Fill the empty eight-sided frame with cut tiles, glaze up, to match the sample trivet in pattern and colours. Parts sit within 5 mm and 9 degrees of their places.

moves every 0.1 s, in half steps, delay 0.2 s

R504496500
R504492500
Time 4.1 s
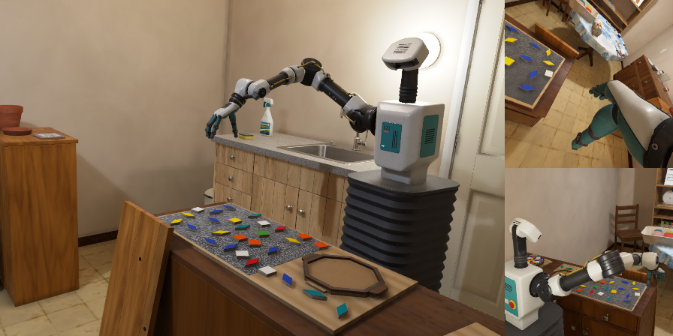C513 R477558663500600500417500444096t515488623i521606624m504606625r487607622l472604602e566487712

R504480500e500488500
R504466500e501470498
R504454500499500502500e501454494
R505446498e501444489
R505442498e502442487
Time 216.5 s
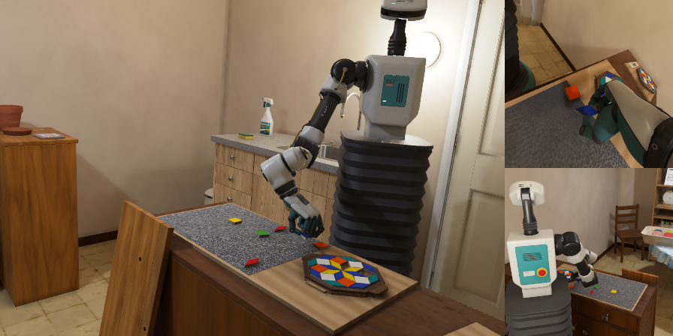C513 R552612526501600500587500451011t518529607i518563609m507545563r490543556l478541551e558562608

R572498404499536502500
R558504424499530502500
R544510444498524504500
R528516467496514503500
R516518481497508501500
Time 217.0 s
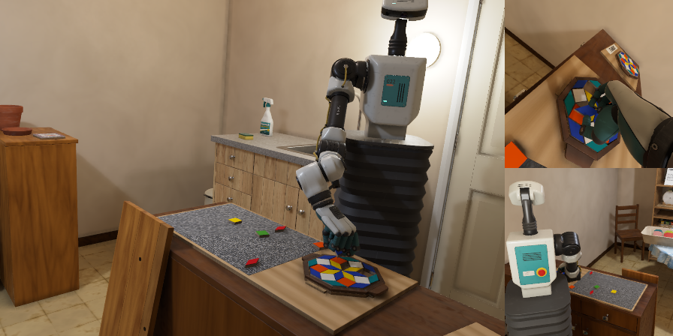C513 R569613502500600501569500427011t518529607i518563609m507545563r490543556l478541551e576558592

R506512492
R503506499
R501502503
hold
hold
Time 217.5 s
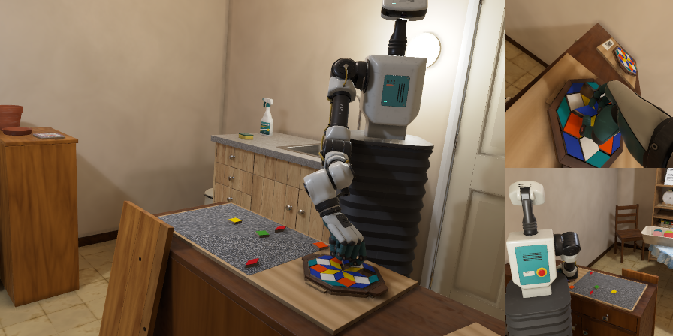C513 R571617499500600500566500425011t518529607i518563609m507545563r490543556l478541551e578557590

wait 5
R501498503
hold
hold
hold
R502498501
R500502500
R500502500
R502500501
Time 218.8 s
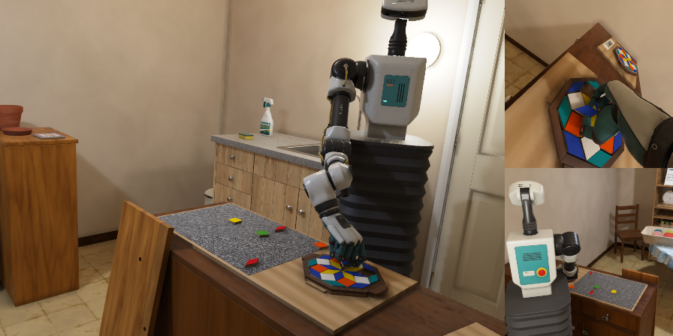C513 R570617499500600500566500425011t518529607i518563609m507545563r490543556l478541551e577557590

hold
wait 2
R502498501t499503498i500496498
R502500501t500501500i500499500
Rt500498500i500502500
Rt500495501i500504500
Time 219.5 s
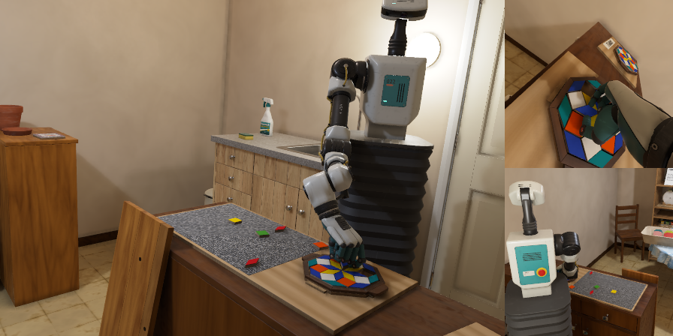C513 R570618499500600500566500425011t517529607i518563609m507545563r490543556l478541551e577557589

R501486503t499490500i499512499m500499503r500499502l500499501
R503478504t498490500i498512499m500499506r500497503l501497503
R500474509t499494499i499508499m500500506r500498506l501498505
R497476523m500500506r500499504
R488482555500504500500t500500499i500499500m500499505l500500503
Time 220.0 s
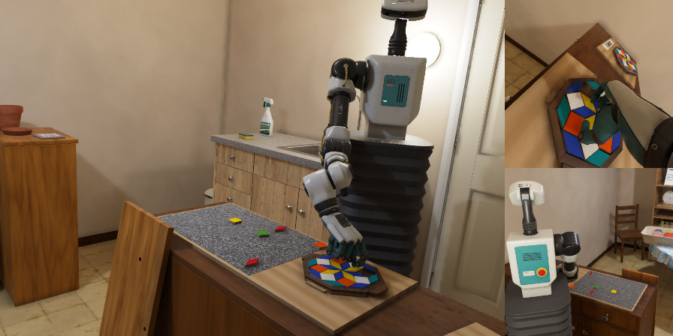C513 R570615500500600500566500425028t516517607i516576608m507544568r490540559l479539554e577558591

R480490586500510500500i500499500m500499504r500500502
R472496615500518500500l500500502
R468500627500522500500r500500502
R471508617502524501500r500500502l500500502
R478516594503522499500r500500502
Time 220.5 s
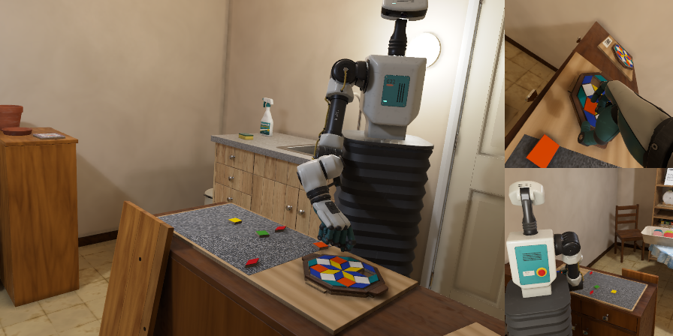C513 R564613522500600499557500418027t516518606i516576608m507543574r490540563l478539558e574569616

R488524561501516498500r500500502
R494528535500510500500
R497522514
R500514504m500500501
R502506501
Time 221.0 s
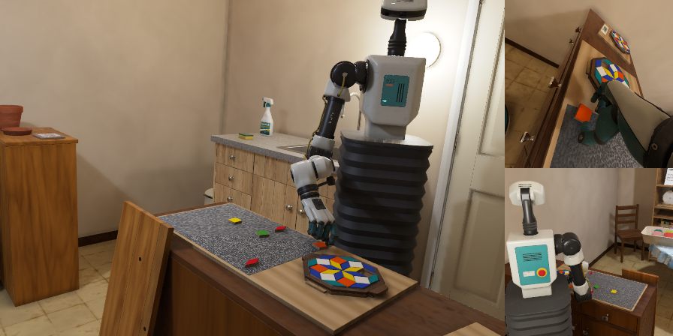C513 R561619537500600500546500411027t516518606i516576608m507544574r490540566l478539559e571571633

hold
hold
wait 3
R501498498
hold
hold
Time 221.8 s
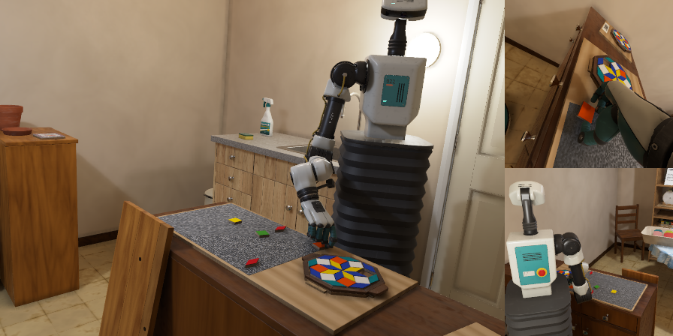C513 R561620537500600500546500411027t516518606i516576608m507543575r490540566l478539559e571571633

hold
R503506499500502500500t501505500i501495500
R503514499
Ri500495500
Rt500502500i500495500
R502496501i500495500
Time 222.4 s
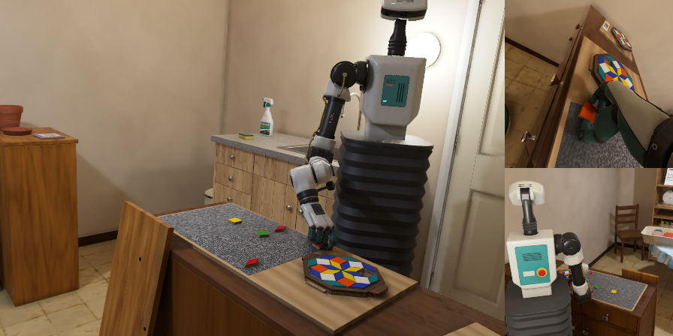C513 R561622537500600500546500411020t517522606i517571608m507543575r490540566l478539559e572571633

Rt499497500i500499500
Rt500500499i500498499m500500499r500500499l501500499
Rt501504499i501497498m500500497r500500497l501500497
Rt501506499i501496498
R503494499t500506499i501494498m500500497r500500497l501500497
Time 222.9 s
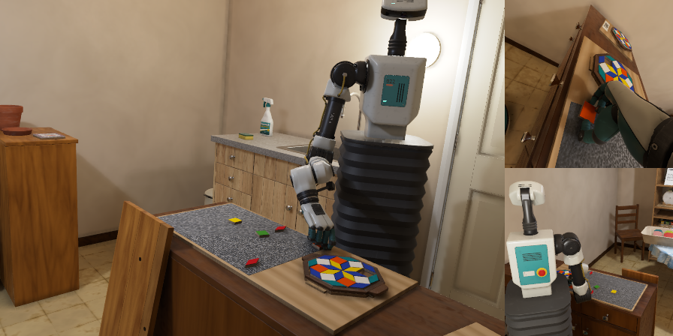C513 R561622537500600500546500411019t517522606i517568607m507544573r490540565l479539558e572571633

R503482499t500506498i501493498m500500497r500500497l501501498
R503468499t500506498m500500497l501501498
R503456495m500500497r500500497l500500498
R510452485500498500500m500500497l500500498
R520464461500494500500m500500497r500501497l500500498
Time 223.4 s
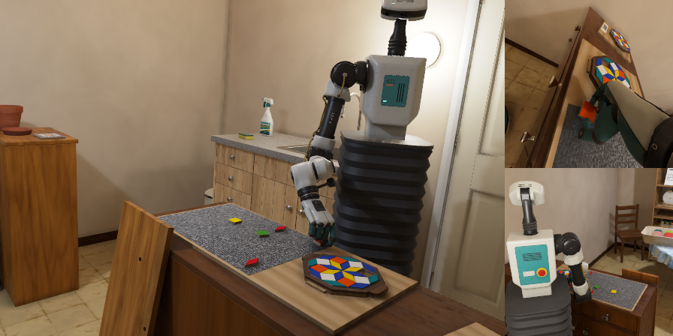C513 R561617537500600500546500411018t517523607i517568608m507544568r490540560l479540554e571571633

R533482434500490500500
R545494409502486501500m500500497l500501499
R553498394502484501500r499501498l500501499
R556496387500482500500
R554496391500484500500m500501499r499501499l500501499
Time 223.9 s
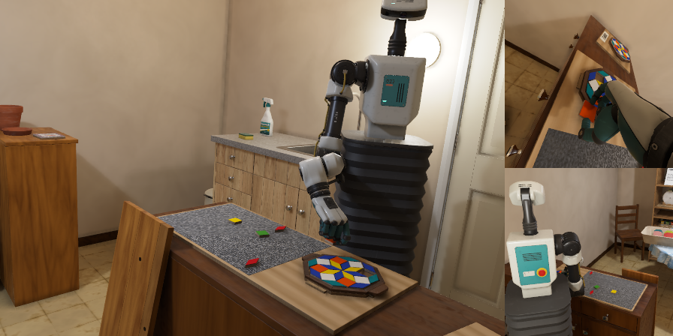C513 R569613519500600500554501416018t517524607i517568608m507544564r490541557l479540552e579569612

R547494405498486499500
R540496419497488501500
R529500441497490501500
R523506458
R515512474500498500500
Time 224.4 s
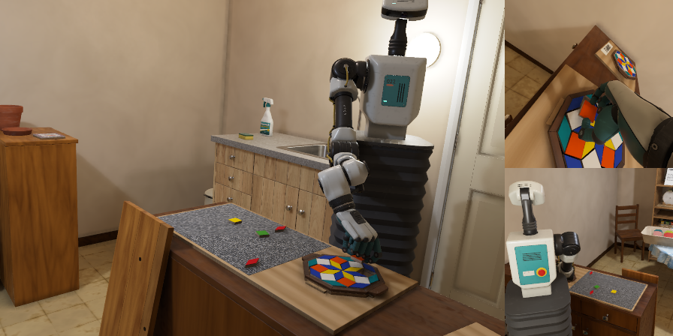C513 R580613495500600501564500424018t517524607i517568608m507545563r490542556l478541551e584555587

R509514487500498500500
R504510496
R502506501
R501502503497500501500
hold
